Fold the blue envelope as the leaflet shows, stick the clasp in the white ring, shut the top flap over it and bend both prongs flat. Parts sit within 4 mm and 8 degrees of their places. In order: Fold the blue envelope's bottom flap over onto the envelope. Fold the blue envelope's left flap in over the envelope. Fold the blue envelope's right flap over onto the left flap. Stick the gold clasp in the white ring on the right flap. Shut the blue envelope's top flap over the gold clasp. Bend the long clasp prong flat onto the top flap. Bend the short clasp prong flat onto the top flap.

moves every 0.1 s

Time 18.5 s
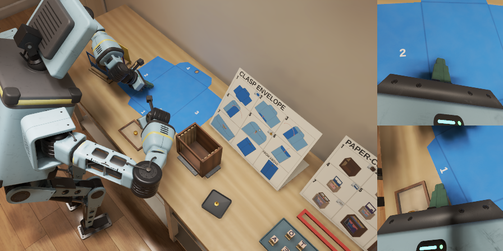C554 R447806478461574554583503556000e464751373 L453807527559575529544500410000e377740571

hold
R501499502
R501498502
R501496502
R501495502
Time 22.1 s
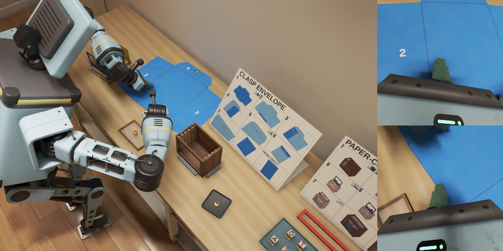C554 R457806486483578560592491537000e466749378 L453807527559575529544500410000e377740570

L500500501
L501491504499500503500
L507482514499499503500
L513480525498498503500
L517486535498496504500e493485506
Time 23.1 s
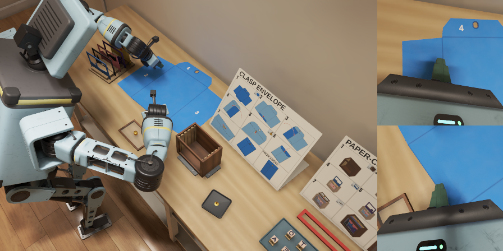C554 R457806486483578560592492537000e466749378 L465799556544585530554501416000e374734574

L497501546497495505500
L484502545497496504500e480498515
L474503541497496504500e475497518
R501513497 L471504535498496504500e474498517
R501505497 L474511527e478502514
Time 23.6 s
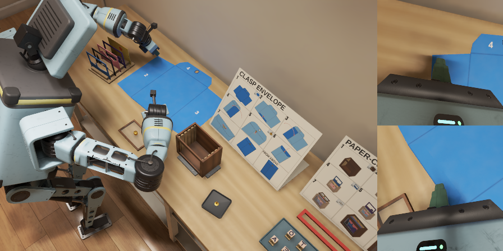C554 R457806486483578560592492538000e466749378 L458799577535589529560502420000e364734581

R503495499497501500500 L480516521500499501500
R512485507498506501500 L487517513
R521476517500512501500 L493513506
R523483519500513501500 L497510502
R522492519500512501500e505494516 L499507501
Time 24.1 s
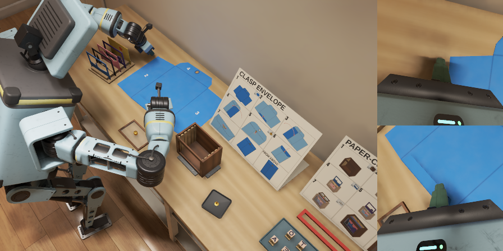C554 R464799491490579560597494525000e468746382 L450807585534590529561502421000e358736584

R522497517500511501500 L500506500
R522497517500511501500 L500506499
R522498517501511501500
R522499517501511501500 L500504500499500501500
R522501517501510500500
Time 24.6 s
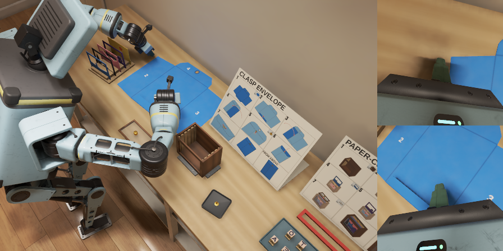C554 R476798500500579562600496505000e470745390 L450808585534590529562502421000e358737584

R522501517501510500500
R522501517501511501500
R522500517500511501500e502497520
R523500517500510500500
R524500518501511500500
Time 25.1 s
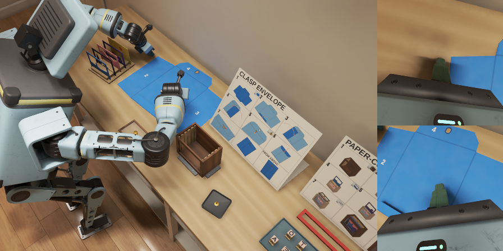C554 R488798509511578562599498486000e471745400 L450808585533590529562502421000e358737584

R527505520501513501500
R529510522501515501500
R527515520501515500500
R521517515501512500500
R512515508501507500500
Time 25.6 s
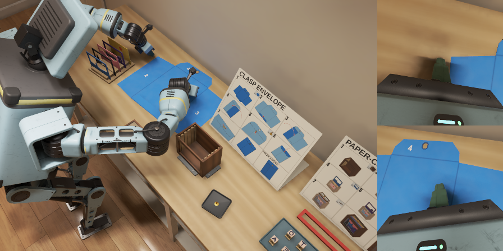C554 R501802519524577559593500464000e470749413 L450808585533590529562502421000e358737584

R504513502
R500512499
R500512498
R500511498
hold
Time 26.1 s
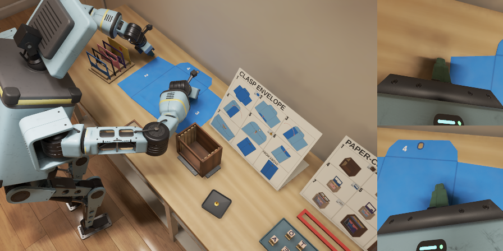C554 R503806520526576560592500460000e469752414 L450808585534590529562502421000e359737584

hold
L503502498
R499512499 L505501496
L508501493
L508501493
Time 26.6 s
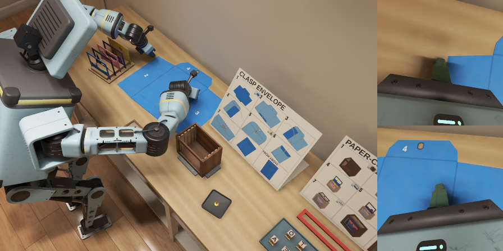C554 R503806520527575560592500460000e469752414 L452808583533590529561503421000e360737583

L507501495
L506501497
L505501497
L503500498
hold
L502499499
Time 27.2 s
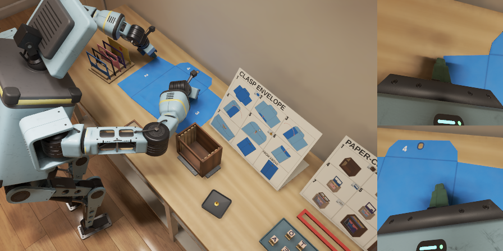C554 R503806520527576560592500460000e469752414 L453808582533590529562503421000e362738582

hold
L502498499
L502496499
L502495499
L502496499
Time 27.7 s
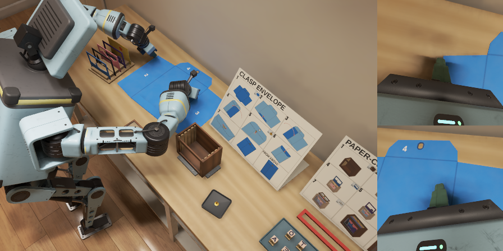C554 R503806520527576560592500460000e469752414 L453806582533590529562503421000e362737582

hold
hold
L502501499
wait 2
L502498499
L502494499
L502489499
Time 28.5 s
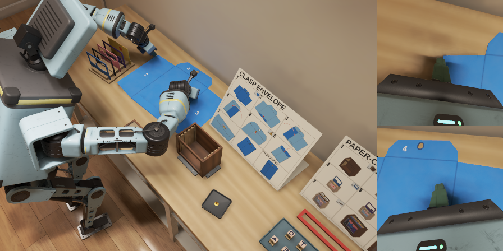C554 R503806520527576560592500460000e469752414 L454804582533590529562503421000e362736582

L503486498
L505483496
L506481495
L508480494
L509480492
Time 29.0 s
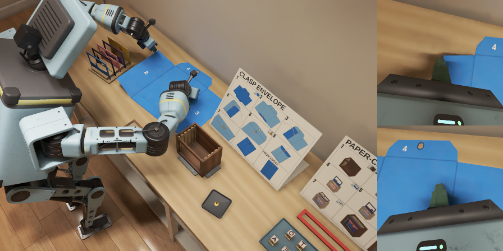C554 R503806520527576560592500460000e469752414 L455795580533590529562503421000e363732581

L511479490e507487494
L513480489e510487492
L516480486
L518481484
L520483481500499498500
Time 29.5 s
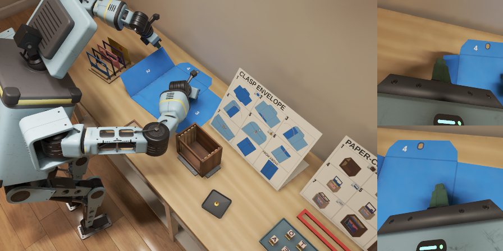C554 R503806520527576560592500460000e469752414 L462784573533590529562503421000e369726577

L522487480500497497500
L526492476501496496500
L530499473501496496500
L531510472501496496500
L530521473501495495500
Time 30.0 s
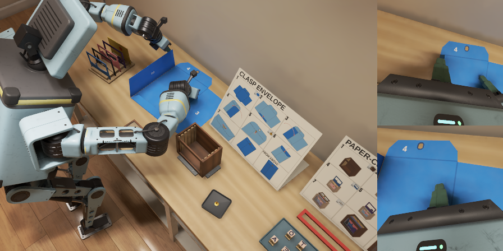C554 R503806520527575560592500460000e469752414 L475781560537587532567499426000e381726565

L526529476501494494500
L519537483501494494500
L505544498501495495500e503520496
L491547510501496496500e494520509
L488534513e491514512
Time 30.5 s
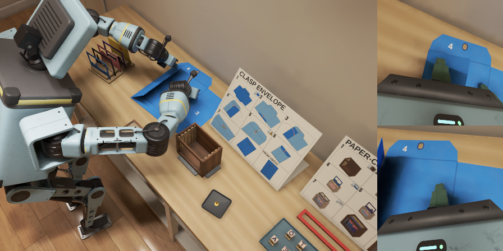C554 R503806520527575560592500460000e469752414 L481800554542583537573494432000e387736559

L492518509e492506509
L494506508
L492507510500500500500
L493505510
L495505506
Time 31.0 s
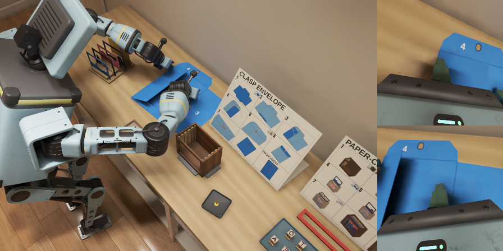C554 R503806520527575560592500460000e469752414 L476806559542582537574493433000e383738564

L498506503
L500508501
L500510500
L499511500
L498512500
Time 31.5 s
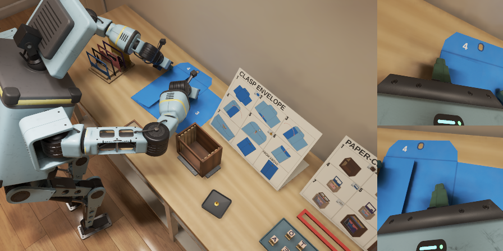C554 R503806520527575560592500460000e469752414 L476807559543582538573492432000e383739565

hold
L498512500
hold
hold
R500513499 L499513501
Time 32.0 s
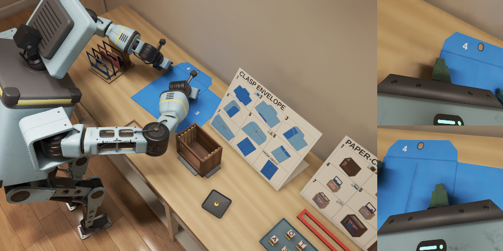C554 R503806520527575560592500460000e469752414 L476807559544581538573492432000e383739565

hold
R498513499 L498513501
R496513500 L495513502
R493513502 L492513504
R489513504 L488513506
